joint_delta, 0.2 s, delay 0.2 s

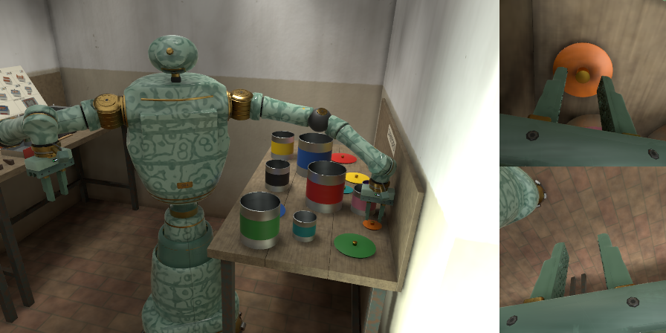R joints 68 75 -45 120 143 -137 43, 383 -375 1066, 1 0 -100, 77 -64 0, 33. L joints 82 69 -103 47 127 -78 -37, 431 656 857, 0 0 -100, -58 -81 0, 33. Torso joints 338. Base. Camera 1383 -92 1537, -88 25 -39, 27 96 1

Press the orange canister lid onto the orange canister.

R501500500500500499501500 L472481505470509518478500 B500500500
